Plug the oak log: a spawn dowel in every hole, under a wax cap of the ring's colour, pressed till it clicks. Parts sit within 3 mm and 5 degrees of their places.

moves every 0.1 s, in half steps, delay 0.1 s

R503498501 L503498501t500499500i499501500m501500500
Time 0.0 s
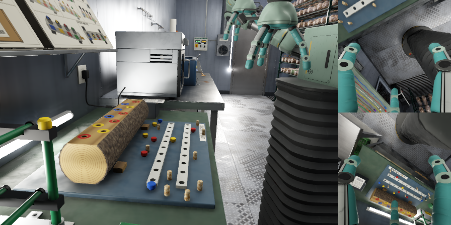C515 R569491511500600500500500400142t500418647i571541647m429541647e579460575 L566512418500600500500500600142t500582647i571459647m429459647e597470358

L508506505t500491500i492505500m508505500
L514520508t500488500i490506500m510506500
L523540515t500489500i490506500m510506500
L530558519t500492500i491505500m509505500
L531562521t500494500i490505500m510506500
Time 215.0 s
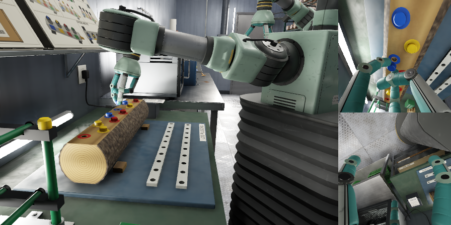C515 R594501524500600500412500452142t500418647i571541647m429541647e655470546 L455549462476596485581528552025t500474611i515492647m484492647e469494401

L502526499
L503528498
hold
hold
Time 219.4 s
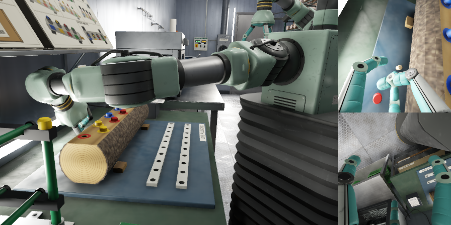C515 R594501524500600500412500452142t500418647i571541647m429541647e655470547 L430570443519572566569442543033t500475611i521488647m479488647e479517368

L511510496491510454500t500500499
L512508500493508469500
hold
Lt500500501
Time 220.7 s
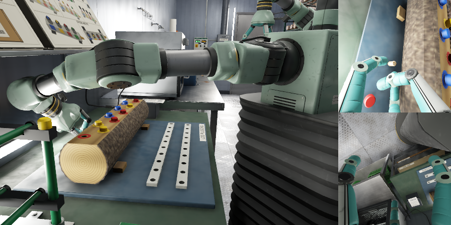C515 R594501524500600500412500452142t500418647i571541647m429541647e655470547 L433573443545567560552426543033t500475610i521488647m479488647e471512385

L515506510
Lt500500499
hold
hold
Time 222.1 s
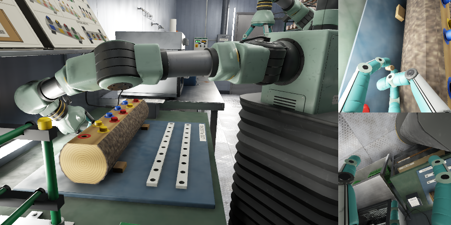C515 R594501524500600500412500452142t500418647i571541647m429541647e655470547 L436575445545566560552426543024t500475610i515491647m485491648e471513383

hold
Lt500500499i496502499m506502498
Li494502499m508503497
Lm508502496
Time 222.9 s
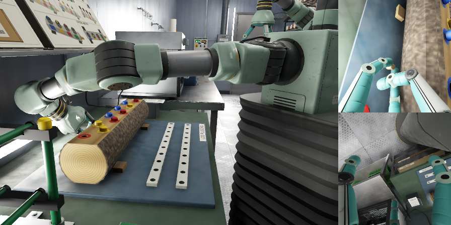C515 R594501524500600500412500452142t500418647i571541647m429541647e655470547 L436575445545566560552426543018t500475611i512495648m489494647e471513383

L501468497504498502500
L492446495511492503500
L488426491520486502500
L489414486528480500500
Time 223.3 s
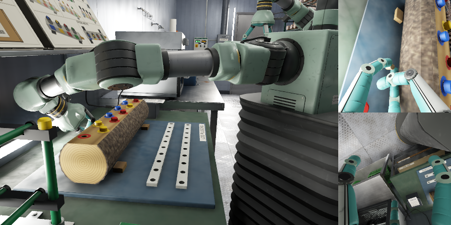C515 R594501524500600500412500452142t500418647i571541647m429541647e655470547 L435570445543565563552425542019t500474611i512493648m489493647e473512379

L495410484534476498500
L507414480536476495500
L518420475535476493500
L528430469533476492500
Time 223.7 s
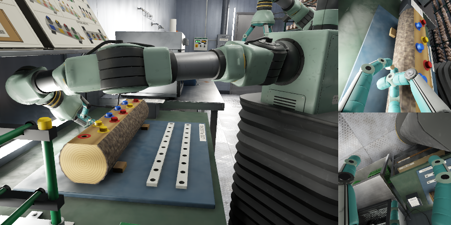C515 R594501524500600500412500452142t500418647i571541647m429541647e655470547 L433558443535554577547419535019t500475612i512493648m489493647e477514370

L539440463529478490500
L548452455523478488500
L556460446518480487500
L561470431511480487500
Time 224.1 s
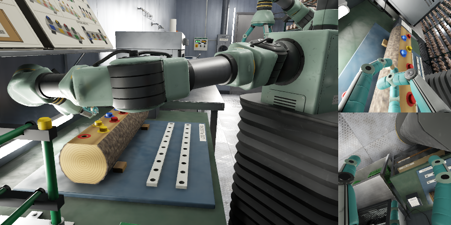C515 R594501524500600500412500452142t500418647i571541647m429541647e655470547 L438548438527539588539412527019t500474611i512493648m489493647e486519356

L564478420502480487500
L559486411493480488500
L550492408483480491500
L534496405476482491500
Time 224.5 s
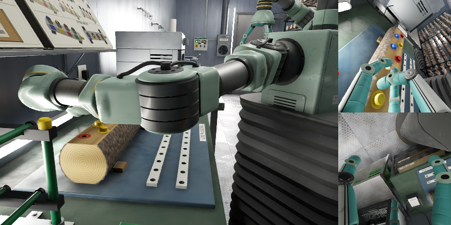C515 R594501524500600500412500452142t500418647i571541647m429541647e655470547 L447544427518534592530409528019t500475612i512493648m489493647e500522342

L520498404471482494500
L503498403465482495500
L491498403462482499500
L482500406463482501500
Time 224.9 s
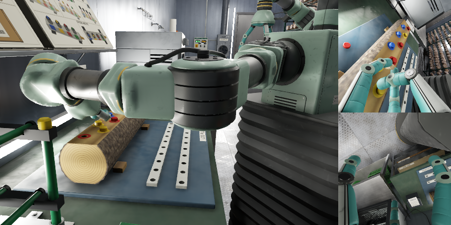C515 R594501524500600500412500452142t500418647i571541647m429541647e655470547 L451545409509549587521414546019t500474611i512493648m489493647e512513333

L478502416469484502500
L479502433476488503500
L484502449481492504500
L492502470
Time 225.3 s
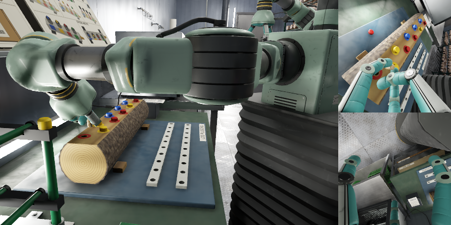C515 R594501524500600500412500452142t500418647i571541647m429541647e655470547 L448545397503562578517423561019t500474612i512493648m489493647e514508332

hold
L501498495
hold
hold
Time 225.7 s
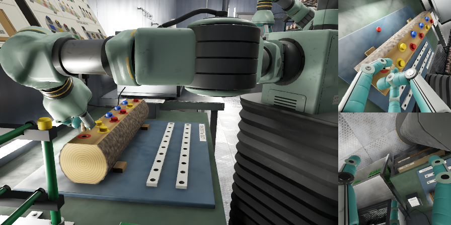C515 R594501524500600500412500452142t500418647i571541647m429541647e655470547 L446546393501566575517426565019t500475612i512493648m489493647e515506332

hold
L503508501
L504520502
L504526502
L504524502
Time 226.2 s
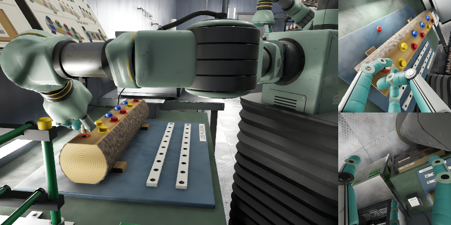C515 R594501524500600500412500452142t500418647i571541647m429541647e655470547 L446548393500566575517426565019t500474611i512493648m489493647e515506332

L503514501
L502508499
hold
hold
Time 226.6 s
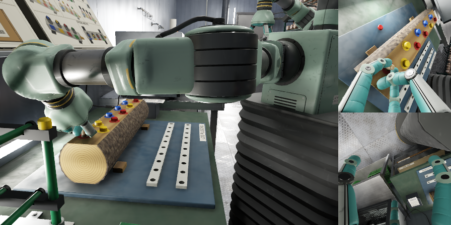C515 R594501524500600500412500452142t500418647i571541647m429541647e655470547 L446551393501566575517426565019t500475612i512492649m489493647e514508332

hold
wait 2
Li504498500m496498500
hold
Lt500500499
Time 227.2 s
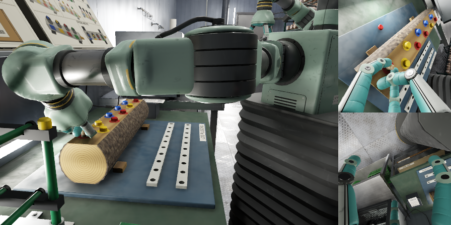C515 R594501524500600500412500452142t500418647i571541647m429541647e655470547 L446551393501566575517426565021t500475612i514491649m488493647e514508332

Lt500500498i504498499m496498499
Lt500500499m496498499
Li504498499
Lt500500501i504498499m495497500
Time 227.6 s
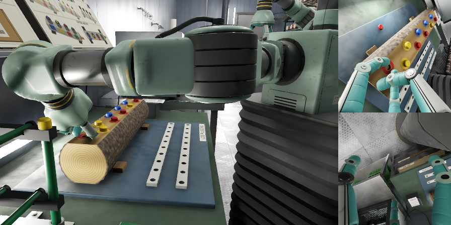C515 R594501524500600500412500452142t500418647i571541647m429541647e655470547 L446551393501566575517426565027t500474610i518489648m484491646e514508332

Lm495497501
Lm496498501
Lm497498501
Lt500500499m495497502
Lm494496502
Lt500500501m493495502
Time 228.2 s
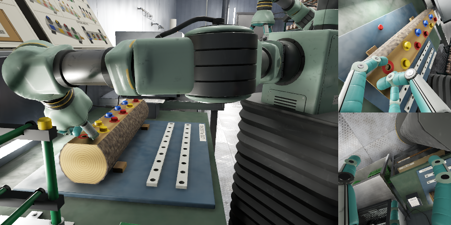C515 R594501524500600500412500452142t500418647i571541647m429541647e655470547 L446551393500566575517426565033t500474610i521488647m480489646e514508332

Lt500500501m493494502
L503494501m494494502
L503484501m495493502
L496476505501496502500t500500499m497493502
L484476512505492504500m500495501
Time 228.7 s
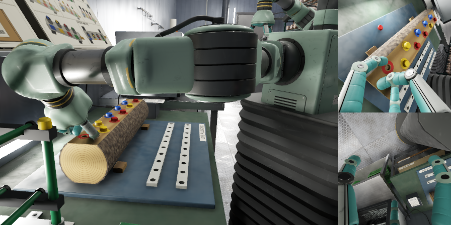C515 R594501524500600500412500452142t500418647i571541647m429541647e655470547 L446551393501566575517426565036t500474611i521488647m476487647e514507332

L468480524509484511500m503501499
L451484539515480517500t500500501m504505499
L437490551517476525500m503505498
L427496562517474529500m502504499e479554512
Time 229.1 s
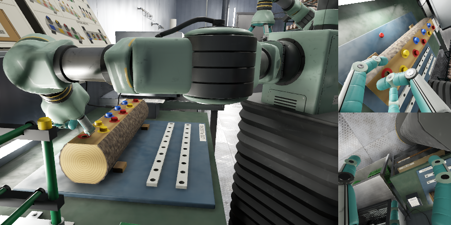C515 R594501524500600500412500452142t500418647i571541647m429541647e655470547 L440547398491562578516424563036t500474611i521488647m477485648e513511333

L425506565515476529500e472556519
L431516564511482526500t500500499
L440526559505490520500
L452538552498496513500
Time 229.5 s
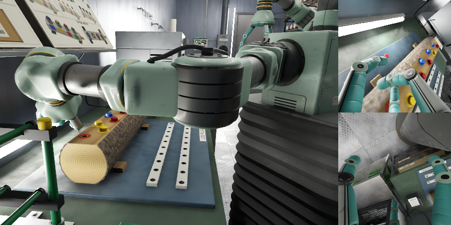C515 R594501524500600500412500452142t500418647i571541647m429541647e655470546 L429548407474554580520422559034t500474611i521488647m479487647e510517335

L461548549493504504500
L471558545485510495500t500500501
L482564543477518485500
L492566545471524475500
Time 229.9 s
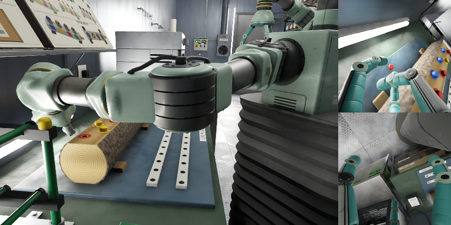C515 R594501524500600500412500452142t500418647i571541647m429541647e655470547 L421556415472555579524424561034t500474611i521488647m479487647e502519340

L501560546467526468500t500500499
L512550548467526464500
L519536547469526463500
L526522543472522465500t500500501
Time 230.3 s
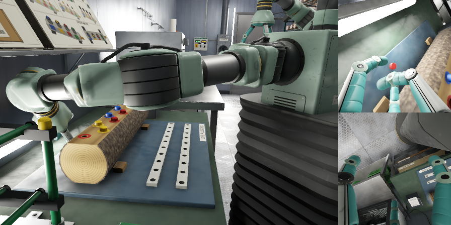C515 R594501524500600500412500452142t500418647i571541647m429541647e655470547 L420567422492570571521431569034t500474611i521488647m479487647e489514352

L525512534478518471500
L519504521
L512500509495506491500
L505496501t500500499
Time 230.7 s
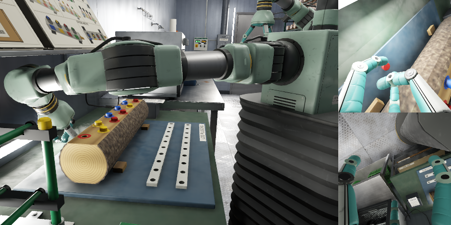C515 R594501524500600500412500452142t500418647i571541647m429541647e655470547 L424570428512578561518437576034t500474612i521488647m479487647e481512364

hold
hold
L500510500486500504500
L500524500474500506500t500500501
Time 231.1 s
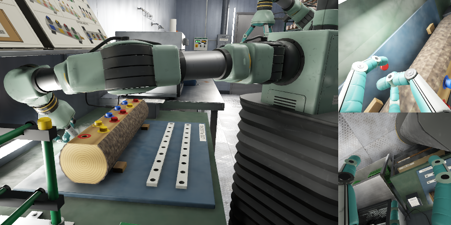C515 R594501524500600500412500452142t500418647i571541647m429541647e655470547 L425570428514578561518437576034t500474611i521488647m479487647e480512364

L501532502467500508500
L501528502472500507500
L503516501482500506500t500500499
hold
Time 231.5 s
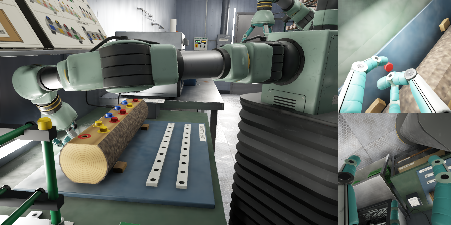C515 R594501524500600500412500452142t500418647i571541647m429541647e655470547 L424575428512586549519449584034t500474612i521488647m479487647e479512366

hold
Lt500500501
L502496499
hold
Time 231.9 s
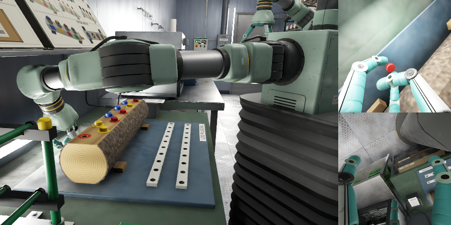C515 R594501524500600500412500452142t500418647i571541647m429541647e655470547 L424577428510588546520453586034t500474611i521488647m479487647e479512367

hold
Lt500500499i497502501m503502501
hold
Li496502501m503502501
Li495503499m505503499
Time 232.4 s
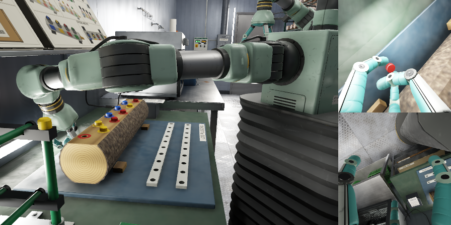C515 R594501524500600500412500452142t500418647i571541647m429541647e655470547 L424576428510588546520453586032t500474611i520489648m480488648e479512367

Li495503499m505503499
Lm505503499
Li495503499m506503499
Li493503498
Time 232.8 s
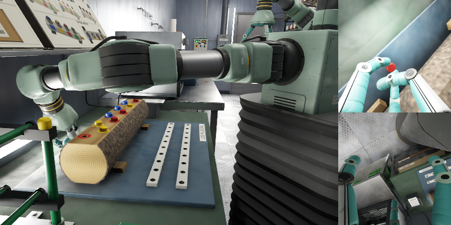C515 R594501524500600500412500452142t500418647i571541647m429541647e655470547 L424576428510588546520453586026t500474611i516491648m483491648e479512367

Lt500500499i492502497m508502497
Li490501496m509502496
Lt500500501i490500496m510501496
Li489499496m511500496
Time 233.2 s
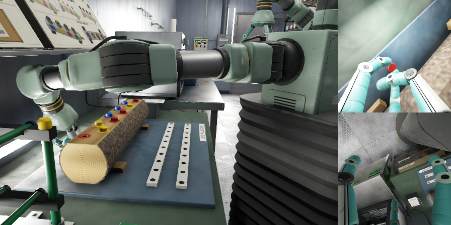C515 R594501524500600500412500452142t500418647i571541647m429541647e655470547 L424576428510588546520453586024t500474610i515493647m484492648e479512367

hold
hold
L503486498510500497500
L502474496520498498500
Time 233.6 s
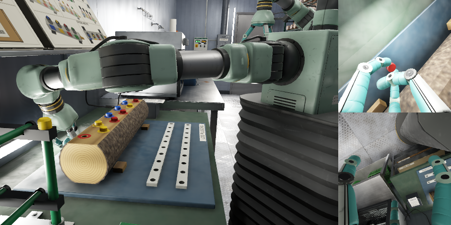C515 R594501524500600500412500452142t500418647i571541647m429541647e655470547 L424576428510588546520453586025t500474611i515492647m484492648e479512367

L499464491533494504500
Re497498499 L494458485539488514500e535510445
L490450476546480526500
L490442467548474534500
